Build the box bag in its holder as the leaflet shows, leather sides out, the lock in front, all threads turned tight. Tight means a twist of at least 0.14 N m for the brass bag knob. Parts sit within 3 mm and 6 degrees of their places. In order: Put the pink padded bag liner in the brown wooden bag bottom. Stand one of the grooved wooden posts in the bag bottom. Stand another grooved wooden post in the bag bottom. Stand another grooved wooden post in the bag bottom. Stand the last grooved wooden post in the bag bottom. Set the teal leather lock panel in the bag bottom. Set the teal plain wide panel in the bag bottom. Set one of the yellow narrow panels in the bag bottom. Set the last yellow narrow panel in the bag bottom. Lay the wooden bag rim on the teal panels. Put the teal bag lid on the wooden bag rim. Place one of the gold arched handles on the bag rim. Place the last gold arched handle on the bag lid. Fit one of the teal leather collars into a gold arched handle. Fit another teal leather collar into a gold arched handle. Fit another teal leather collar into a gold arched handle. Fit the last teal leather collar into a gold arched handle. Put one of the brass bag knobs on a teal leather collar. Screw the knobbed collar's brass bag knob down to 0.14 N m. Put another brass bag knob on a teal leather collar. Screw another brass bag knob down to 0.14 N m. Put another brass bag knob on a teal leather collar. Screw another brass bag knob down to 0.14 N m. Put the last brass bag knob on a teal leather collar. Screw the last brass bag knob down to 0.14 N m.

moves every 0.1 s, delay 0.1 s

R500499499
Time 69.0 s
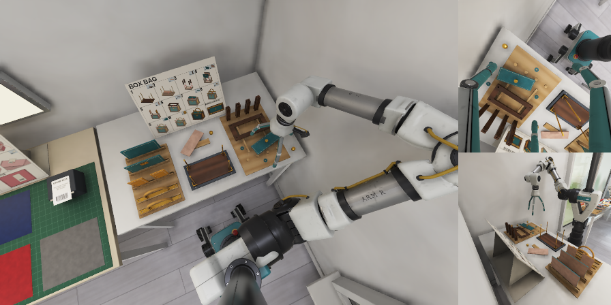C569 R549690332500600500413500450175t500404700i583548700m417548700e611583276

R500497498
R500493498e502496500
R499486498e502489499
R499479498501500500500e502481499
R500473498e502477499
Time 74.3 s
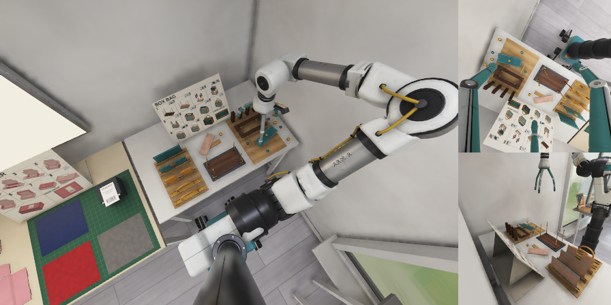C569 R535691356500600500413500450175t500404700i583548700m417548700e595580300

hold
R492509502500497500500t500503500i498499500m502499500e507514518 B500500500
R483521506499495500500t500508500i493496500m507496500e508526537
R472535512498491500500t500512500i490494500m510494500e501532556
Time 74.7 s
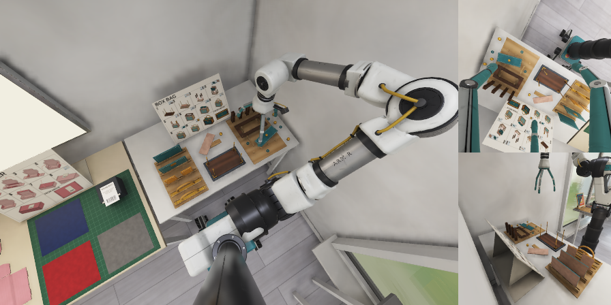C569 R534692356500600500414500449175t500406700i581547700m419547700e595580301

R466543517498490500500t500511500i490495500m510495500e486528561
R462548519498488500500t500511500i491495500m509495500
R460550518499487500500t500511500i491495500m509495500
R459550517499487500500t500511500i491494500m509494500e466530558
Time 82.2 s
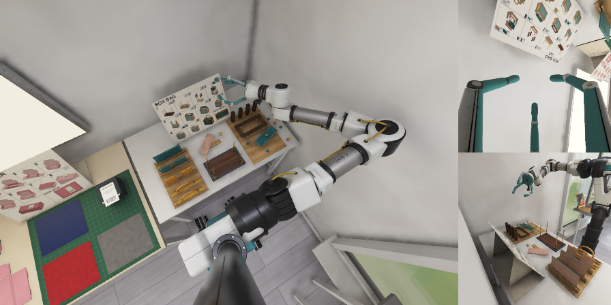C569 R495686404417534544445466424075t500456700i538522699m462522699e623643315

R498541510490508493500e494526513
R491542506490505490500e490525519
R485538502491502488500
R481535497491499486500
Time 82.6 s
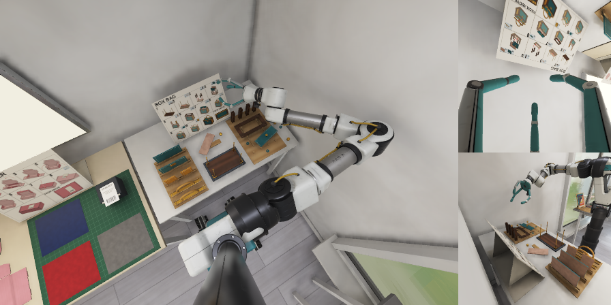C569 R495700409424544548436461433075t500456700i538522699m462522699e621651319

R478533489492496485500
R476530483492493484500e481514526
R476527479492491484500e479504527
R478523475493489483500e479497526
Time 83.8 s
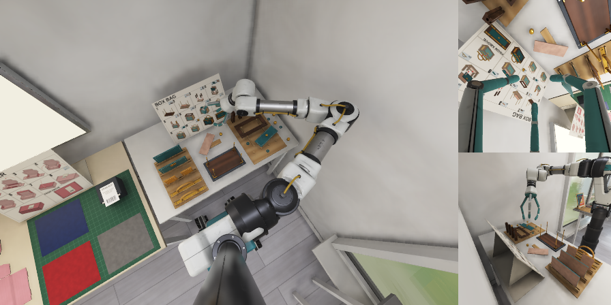C569 R482726388449585511445478420075t500456700i538522699m462522699e602654342

R502501480497489489500
R503499483497490490500e489489507
R503499485498492492500e491488506
R503498488498493494500e493487504
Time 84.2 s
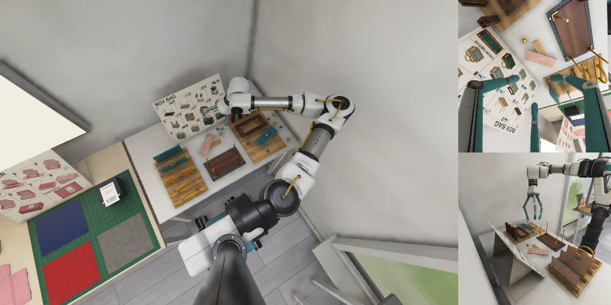C569 R483727380460591502453481414075t500456700i538522699m462522699e598651346

R502499491499495495500e495493503
R502498494
hold
hold
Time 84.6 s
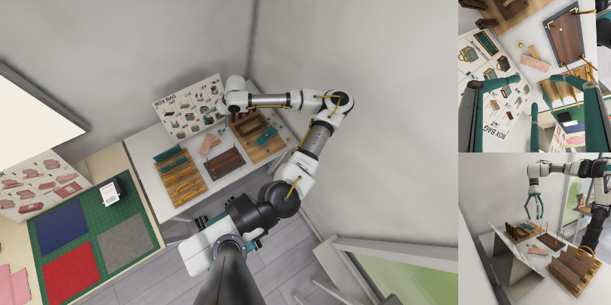C569 R485727377465594498458482411075t500456700i538522699m462522699e595647348

hold
hold
R495511501499499497500
R491523504499497494500
R485540507498496490500
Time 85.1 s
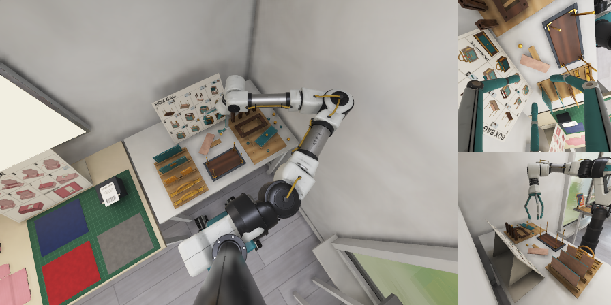C569 R485727377466594498458483411075t500456700i538522699m462522699e595647348

R481549510498495487500
R479557511498494485500e442510529
R478559511498494485500e436512527
R478560511499494485500
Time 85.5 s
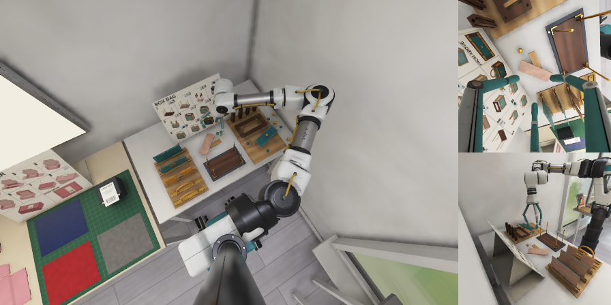C569 R480743380479598493461485409075t500456700i538522699m462522699e580650356

R479559511499494485500
R481554510500494486500
R482547509500495488500
R486539506500496490500
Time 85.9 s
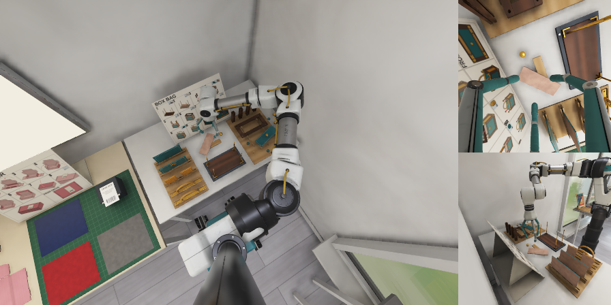C569 R475763384497599490466489407075t500456700i538522699m462522699e558656363

R489529504500497492500
R494518502
hold
hold
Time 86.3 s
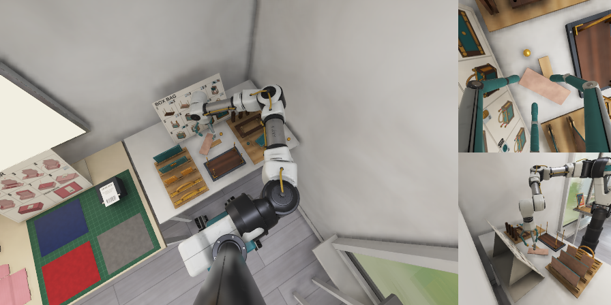C569 R472774386508599489468492405075t500456700i538522699m462522699e544662364

hold
hold
hold
R499498499
R499498500
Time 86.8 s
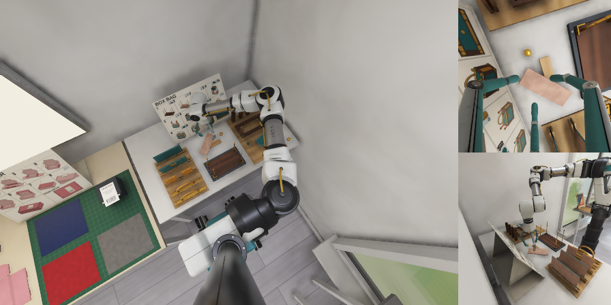C569 R472775386508599489469492405075t500456700i538522699m462522699e544662365

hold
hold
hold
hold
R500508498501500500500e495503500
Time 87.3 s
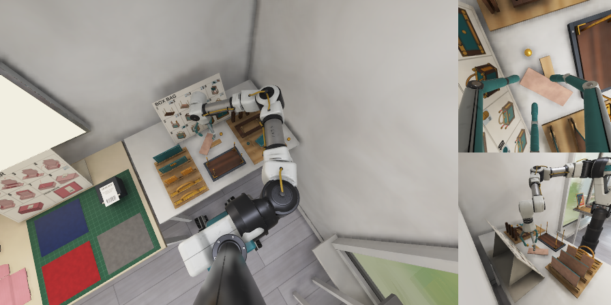C569 R472775387508599489469492405075t500456700i538522699m462522699e544662365

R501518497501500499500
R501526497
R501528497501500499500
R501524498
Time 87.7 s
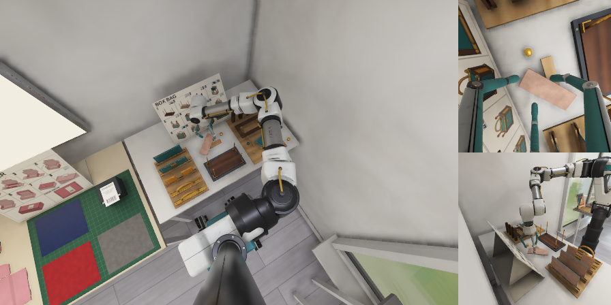C569 R472781386509599490469493405075t500456700i538522699m462522699e542665364

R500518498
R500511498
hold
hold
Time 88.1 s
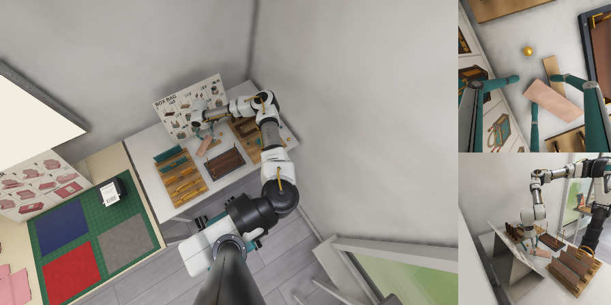C569 R472787386509599490469494405075t500456700i538522699m462522699e540669364

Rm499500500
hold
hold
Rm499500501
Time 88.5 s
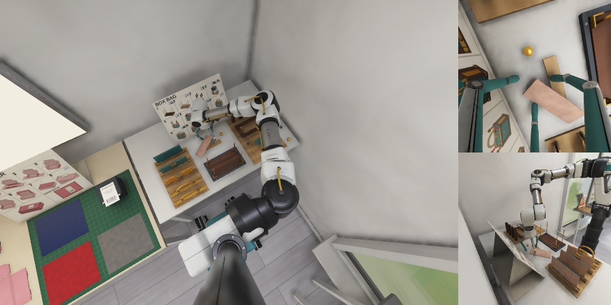C569 R472788386509599490469494405076t500456700i538522699m462522699e540669364

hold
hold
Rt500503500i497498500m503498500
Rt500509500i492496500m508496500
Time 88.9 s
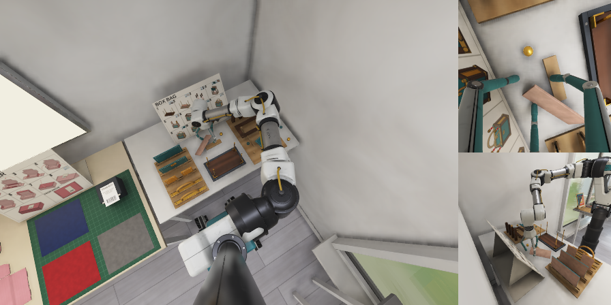C569 R472788386509599490469494405076t500456700i538522699m460522700e540669364

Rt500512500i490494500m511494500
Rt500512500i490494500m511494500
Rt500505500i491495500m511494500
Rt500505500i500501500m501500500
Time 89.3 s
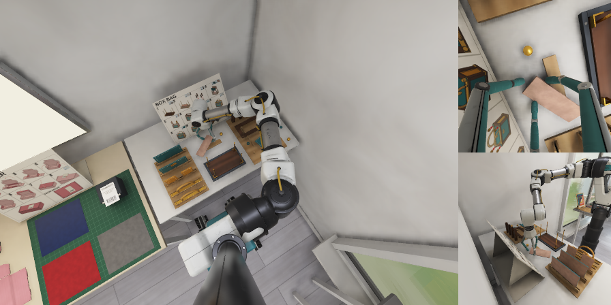C569 R472787386508599490469493405055t500470700i530516700m466519700e541669364

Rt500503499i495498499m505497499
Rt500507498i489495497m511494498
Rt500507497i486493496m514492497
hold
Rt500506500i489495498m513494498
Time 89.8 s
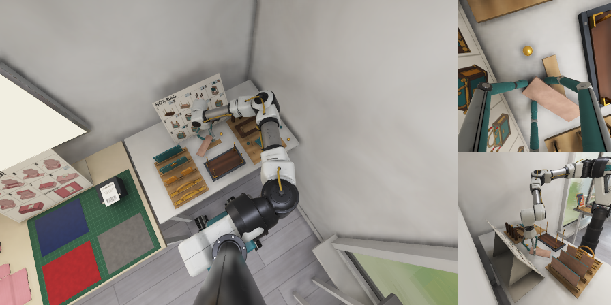C569 R472788386508599490469493405042t500478697i524513698m471516699e541669364

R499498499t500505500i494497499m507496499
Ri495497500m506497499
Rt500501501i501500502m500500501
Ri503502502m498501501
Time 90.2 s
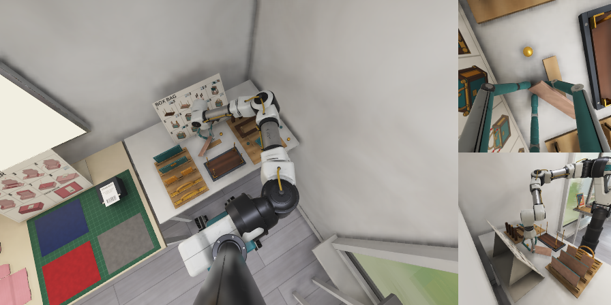C569 R472788386509599490469494405020t500484697i512507696m483510697e540669364

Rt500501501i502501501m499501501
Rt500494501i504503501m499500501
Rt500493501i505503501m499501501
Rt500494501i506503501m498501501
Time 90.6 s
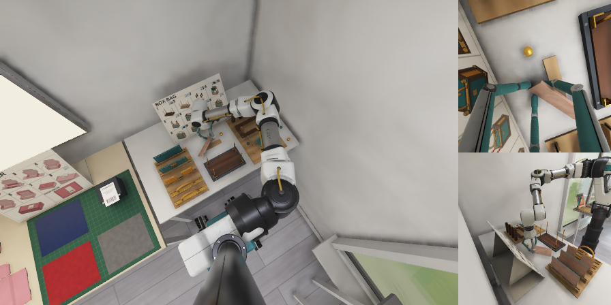C569 R472788386509599490469494405024t500483698i515509698m481511698e540669364

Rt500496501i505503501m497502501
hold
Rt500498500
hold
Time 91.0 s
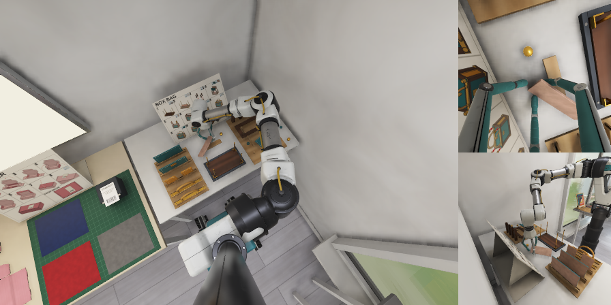C569 R472788386509599490469494405037t500476700i522513699m479513699e540669364

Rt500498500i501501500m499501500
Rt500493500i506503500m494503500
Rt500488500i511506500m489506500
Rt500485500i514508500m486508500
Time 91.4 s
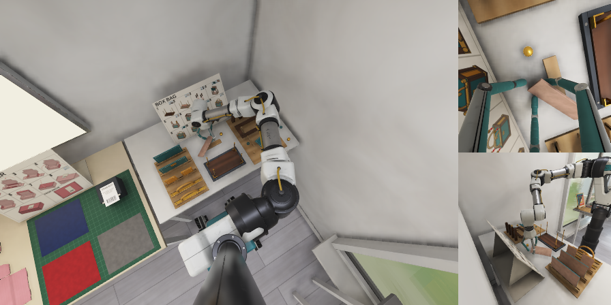C569 R472788386509599490469494405043t500472700i524514699m476514699e540669364

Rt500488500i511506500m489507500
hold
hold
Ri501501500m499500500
